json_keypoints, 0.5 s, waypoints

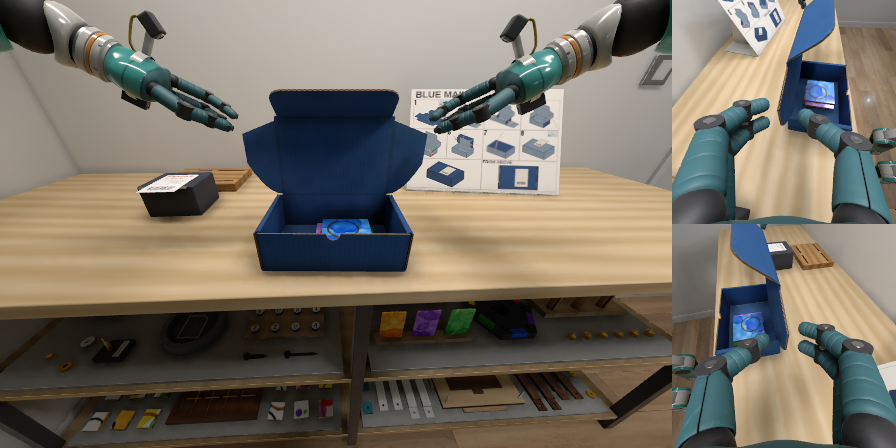R 616 -186 208, 20 83 -52, 98 -19 7, 31, tips 0 -25 145, 12 24 147, -12 23 147. L 617 191 212, 19 -83 -52, -98 -18 -8, 31, tips 0 25 146, 12 -24 146, -12 -24 147. Base. Head 0 30. Camera 199 0 248, 87 0 -50, 0 -100 0
{"right": {"points": [591.8, -284.9, 270.7, 590.9, -180.6, 206.2, 641.1, -190.6, 209.7], "thumb": [0.0, -24.7, 145.3], "index": [11.5, 23.8, 146.6], "middle": [-11.5, 23.5, 146.7]}, "left": {"points": [594.3, 291.1, 274.3, 592.4, 186.8, 209.8, 642.6, 196.0, 213.6], "thumb": [0.0, 24.6, 145.9], "index": [11.5, -23.8, 146.3], "middle": [-11.5, -23.6, 146.6]}, "base": [0.0, 0.0, 0.000], "head": [-0.002, 0.519]}

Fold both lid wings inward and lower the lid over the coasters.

{"right": {"points": [599.4, -247.6, 244.8, 596.3, -146.1, 175.9, 645.9, -157.7, 175.5], "thumb": [0.0, -25.1, 145.1], "index": [11.5, 23.6, 146.5], "middle": [-11.5, 23.6, 146.3]}, "left": {"points": [601.0, 253.2, 248.6, 596.9, 151.8, 179.7, 646.7, 162.6, 179.7], "thumb": [0.0, 24.0, 145.9], "index": [11.5, -23.9, 146.2], "middle": [-11.5, -23.1, 146.6]}, "base": [0.1, 0.1, 0.000]}
